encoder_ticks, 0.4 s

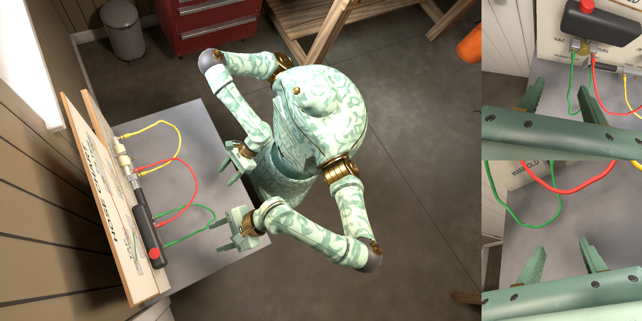R joints 134 8 -98 121 -143 93 91, 493 62 122, 66 22 -72, 9 -97 -22, 55. L joints 152 54 -105 103 -112 85 23, 624 260 280, 67 -12 -74, -8 -99 9, 55. Torso joints 154. Base. Camera 706 325 1134, -27 -27 -93, -89 43 13
3570,2144,935,3423,426,3112,3078,55,3779,2661,851,3218,775,3010,2312,55,154,0,0,2048

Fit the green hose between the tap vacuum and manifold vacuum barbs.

done
